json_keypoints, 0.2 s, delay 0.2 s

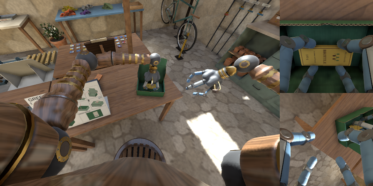R 566 -334 999, 12 48 -87, 84 42 35, 80, tips 0 -50 179, 50 0 179, 0 50 179, -49 0 179. L 661 -40 861, -1 0 -100, -72 69 0, 76, tips 0 48 178, 48 1 178, -2 -48 178, -49 -1 178. Base. Camera 108 4 1541, 56 6 -83, 10 -99 0
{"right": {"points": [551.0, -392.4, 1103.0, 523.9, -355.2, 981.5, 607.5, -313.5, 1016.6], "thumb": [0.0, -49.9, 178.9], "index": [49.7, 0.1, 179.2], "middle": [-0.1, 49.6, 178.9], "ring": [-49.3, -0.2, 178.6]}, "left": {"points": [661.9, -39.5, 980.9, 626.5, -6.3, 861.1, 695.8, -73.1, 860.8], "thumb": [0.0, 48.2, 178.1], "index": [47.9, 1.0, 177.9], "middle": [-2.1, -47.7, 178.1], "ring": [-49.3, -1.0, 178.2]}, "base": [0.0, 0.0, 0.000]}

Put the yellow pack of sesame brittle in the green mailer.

{"right": {"points": [551.1, -392.7, 1103.0, 524.0, -355.4, 981.5, 607.6, -313.7, 1016.6], "thumb": [0.0, -49.4, 178.9], "index": [49.4, 0.1, 179.1], "middle": [-0.1, 49.3, 178.8], "ring": [-49.1, -0.2, 178.5]}, "left": {"points": [662.5, -39.2, 950.4, 633.3, -11.5, 830.3, 691.4, -67.5, 830.4], "thumb": [-1.0, 38.1, 175.1], "index": [34.7, -9.8, 173.8], "middle": [8.7, -32.7, 173.1], "ring": [-33.3, 9.9, 173.1]}, "base": [0.1, -0.1, 0.000]}
